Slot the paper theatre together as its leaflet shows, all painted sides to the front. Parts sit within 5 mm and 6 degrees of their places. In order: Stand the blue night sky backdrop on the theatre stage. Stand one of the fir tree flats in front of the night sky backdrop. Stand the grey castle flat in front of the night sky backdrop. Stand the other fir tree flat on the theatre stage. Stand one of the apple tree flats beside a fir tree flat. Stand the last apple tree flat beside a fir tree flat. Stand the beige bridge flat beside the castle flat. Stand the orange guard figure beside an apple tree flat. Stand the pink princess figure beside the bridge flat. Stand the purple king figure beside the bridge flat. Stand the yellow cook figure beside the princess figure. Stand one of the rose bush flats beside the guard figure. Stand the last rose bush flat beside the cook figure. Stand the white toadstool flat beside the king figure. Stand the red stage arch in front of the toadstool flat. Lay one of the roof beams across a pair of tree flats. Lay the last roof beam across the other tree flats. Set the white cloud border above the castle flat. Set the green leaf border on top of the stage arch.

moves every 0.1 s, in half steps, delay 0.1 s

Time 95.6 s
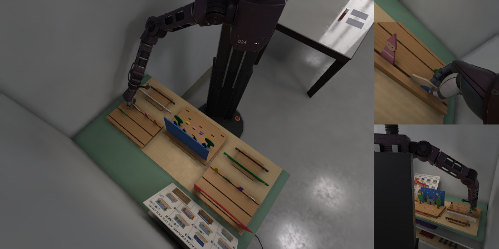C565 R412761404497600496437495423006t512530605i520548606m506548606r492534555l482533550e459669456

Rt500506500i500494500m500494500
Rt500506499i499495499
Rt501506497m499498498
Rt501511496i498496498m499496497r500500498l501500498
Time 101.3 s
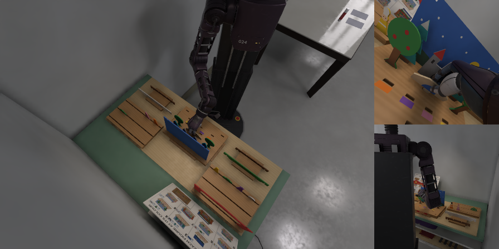C565 R505757357486598483438478425000t512533605i521544605m504545605r491536547l481535542e512709448

R502508496493506508500e503500494
R501508497493506508500e497500495
R501508497495504507500t502514495i497493498m500493497e497500495
R502508499
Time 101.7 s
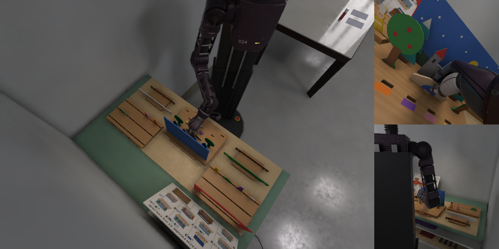C565 R505759356480596479436471429000t512533605i521545606m505546606r491536547l481535542e512709447

R502506499
hold
R502502499
hold
hold
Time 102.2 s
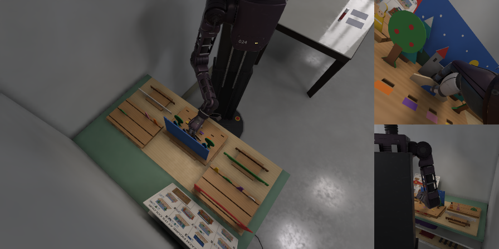C565 R505760356479596479436471429000t511533605i519545606m505546606r491536547l481535542e512709446

R502500499t501508497i499495498m500495497
R502498499t500501500i500499500m500499500
R503498501t500498500i500502500m500502500
R504498502t500497500i500504500m500504500
R504496502t500494500i500509500m500507500r500499501l500500501
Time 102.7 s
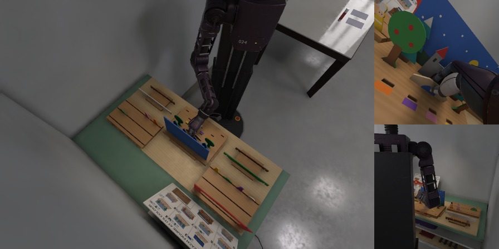C565 R505759356479596479436471429004t511531605i519546607m505547606r491536547l481535542e513709447

R505492502t501494499i500510499m500505499r501498503l501498502
R505476502t501497500i500506498r500499505l500499503
R503458501i500501499l501498505
R496438505i501498500r500500502l500500503
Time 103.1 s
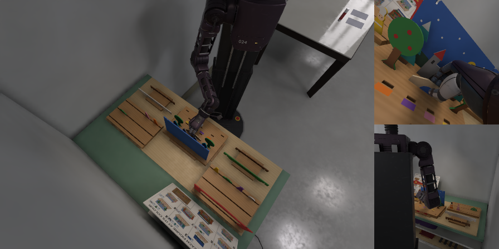C565 R506755357479596479436471429014t512526605i519554605m505552605r491534551l482534546e512708448

R487424510502500499500r500500502l500500502
R473422522502500496500l500500501
R457428534506498494500t500498499i500502499m500502500r500500502l500500501e469488534
R440442548508498493500r500500502l500500501e458480544
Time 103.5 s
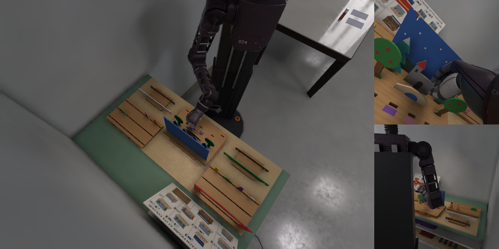C565 R500740361482596481436474428014t512526605i520552606m505553605r491534553l482533548e507707453

R427458557508498493500t500498500i500502500l500500501e440470552
R416470559508498493500
R411480555509498492500r500500501l501500501
R408488548511498491500
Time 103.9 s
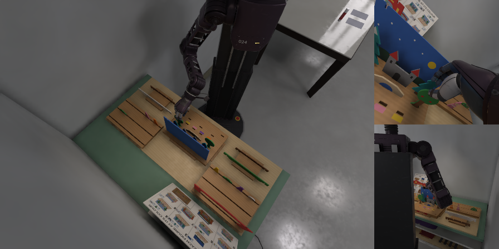C565 R484733373488598486436481426018t512524605i520554605m505554605r491534555l482533549e494699463

R403496539511496491500
R400508527509496492500l500499501
R400520515509498492500e434448505
R411530502508500493500e446460489
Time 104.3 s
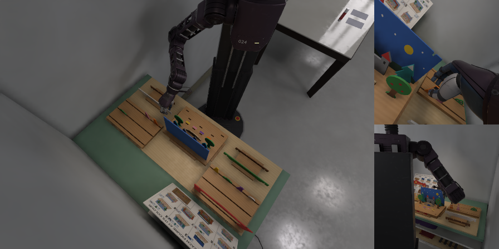C565 R464735379494600493437491423018t512524605i520554605m505554605r492534555l482533550e479688468

R424534492506500494500
R442538482
R456540479
R472534479
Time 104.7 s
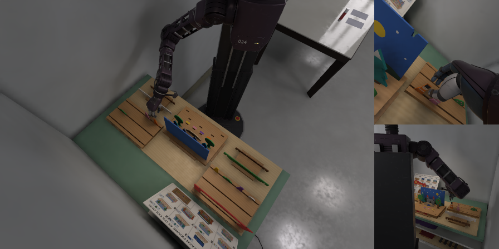C565 R451742377497600495437495423018t512524605i520554605m505554605r492534555l482532550e474686463

R484524484500500500500
R495512491
hold
R502500499
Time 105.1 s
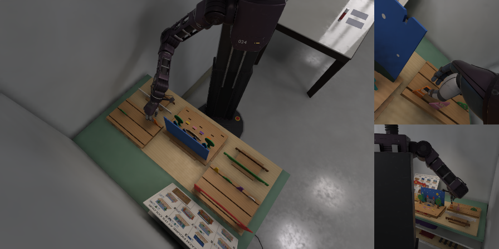C565 R449746375497600496437495423018t512524605i520554605m505554605r492534555l482532550e474687460

hold
hold
R503520498
R503542498
R503560501
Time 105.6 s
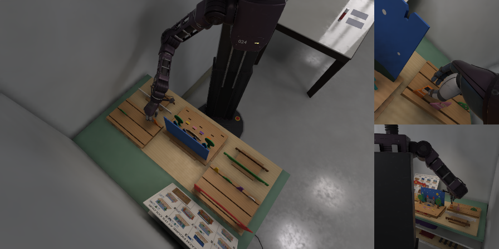C565 R449750374497600495437495423018t512524605i520554605m505554605r492534555l482532550e475689459

R502562499t501506500i500494500m500496500
R503554501
R502536499501500502500t500506500i500494500m500495500
R503520501t500505500i500494500m500495500
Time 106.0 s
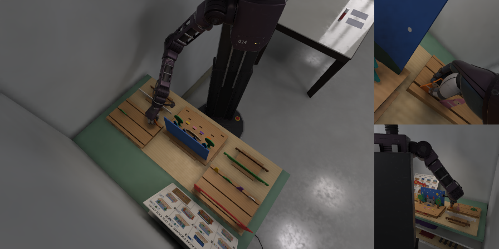C565 R449760375497600496437495423008t513529605i520549606m505550605r492534555l482532550e479693456

Rt500505500i500494500m500495500
Rt500505500i500494500m500495500
Rt500501499i499498499m500495500
Rt500504499i499496499m500499500
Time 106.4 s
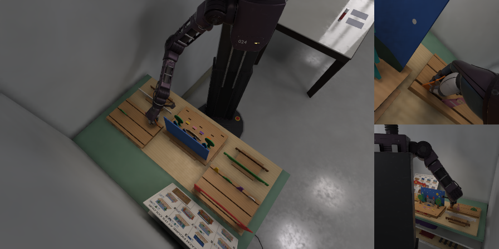C565 R449761374497600496437495422001t513531605i521545606m505545606r492534555l482532550e480693455

R502500499t501510497i498495498m500498498r500500499l501501499
Rt501515495i499494498m500498498r500500497l501500498
Rt501516494i498493497m500496497
Rt501514495i498492497l501500498
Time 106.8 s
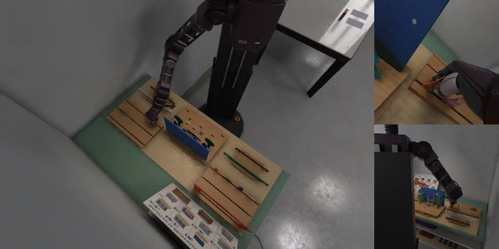C565 R449761374497600496437495423000t513533605i521545606m505546605r492534553l482533549e480693455

Rm499495497r500500498l501500498
Rr500500498
R502488499r500500498l500500498
R503468501
R518454508t502513495r500500498l500500498
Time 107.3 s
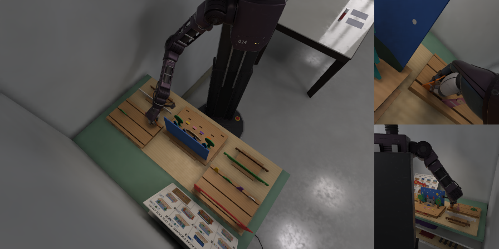C565 R449760374497600496437495423000t512533605i521545606m504546605r492534551l483533546e479692456

R548452519
R575458531498500501500
R593468542497500502500r500501498l500501499
R602476546497500502500e554508563
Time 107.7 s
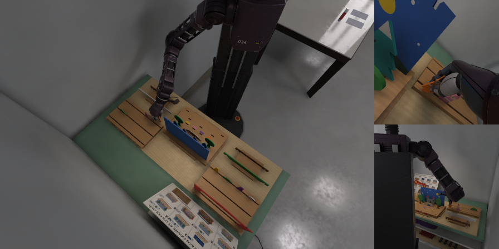C565 R456752378496600495437494422000t512533605i521544606m504546605r492534549l482533545e481692463

R604480547498500504500e560508561
R604480542498500504500
R608482537497500502500r500501499l500501499
R610484520497500502500
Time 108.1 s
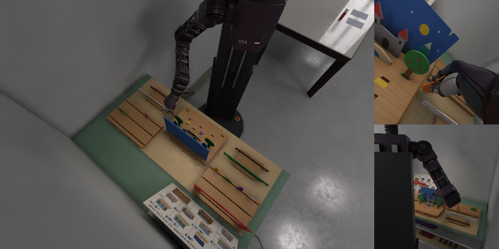C565 R476747387494600493437491423000t512533605i521544606m504546605r492535548l482534544e493694475

R612490499495500503500
R605498470
R597506445498498504500e556538452
R588510427498498504500e530538430
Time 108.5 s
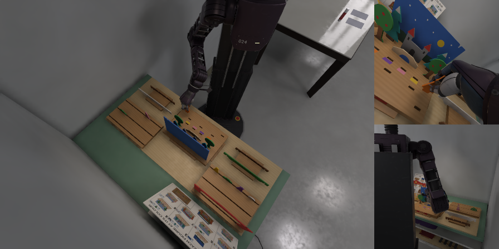C565 R500745387492599490437487423000t512533605i521544606m504546605r492536547l482535543e513701475

R580512418497500502500e515538416
R576514415497500502500e527534414
R575514416497500502500e544528415
R569514422497500502500
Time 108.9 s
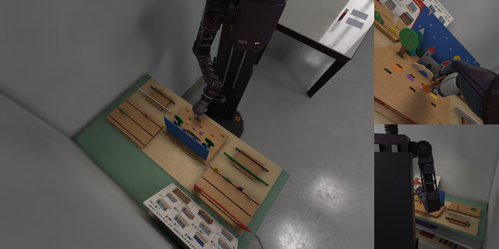C565 R516748370489599487438484423000t512533605i521544606m504546605r492536547l482535543e520708458

R556514432
R540516441498498501500
R525516451
R512518461498500501500
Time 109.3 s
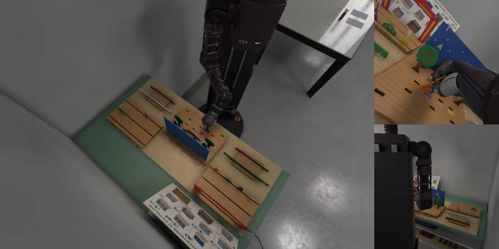C565 R526751357488598486438482423000t512533605i521544606m504546605r492536547l482535543e527710446

R502518471
R496514481
R497508490
hold
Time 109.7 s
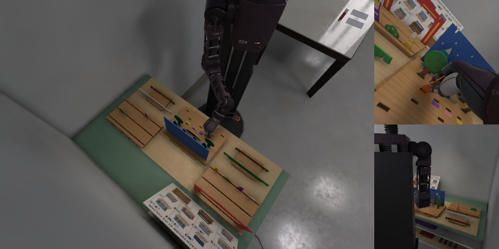C565 R526754352488598486438481424000t512533605i521544606m504546605r492536547l482535543e528710442

hold
hold
R500504500496510498500
R500506500494518494500
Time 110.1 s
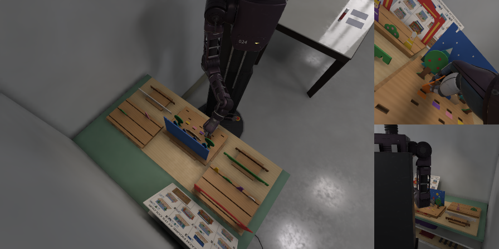C565 R526754352488598485436481425000t512533605i521544606m504546605r492536547l482535543e528710442

R503506501494514494500
hold
R500500500500502500500
hold
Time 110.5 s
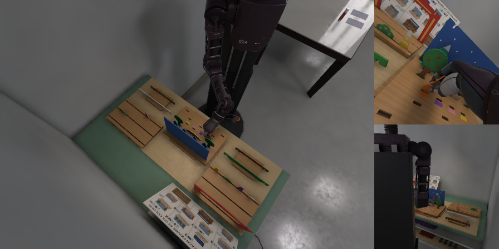C565 R526755352490598483431481430000t512533605i521544606m504546605r492536547l482535543e530710442

Ri497491496m500495498
hold
hold
hold
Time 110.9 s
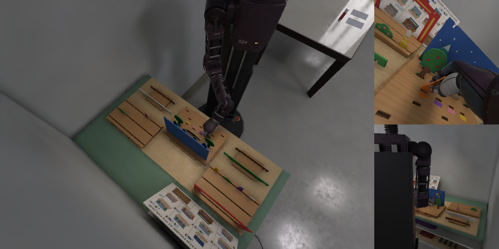C565 R526755352490598483431481430000t512533605i520544606m505546605r492536547l482535543e530710442

R502502499
R502504499e491502496
R502506499e485502494
R501508497498500501500e483500494
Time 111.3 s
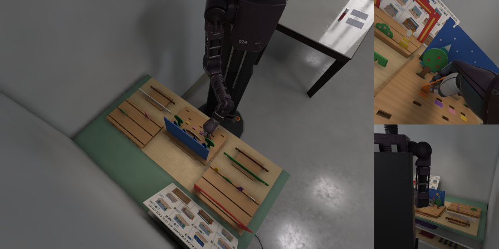C565 R526756352490598483431481430000t512533605i520544606m505546605r492536547l482535543e529710441

R501508497496500505500t503513495i498493497e485500497
R501508497492500507500e485500497
R502508499492500507500e486500499
R501508497492500507500e486500496
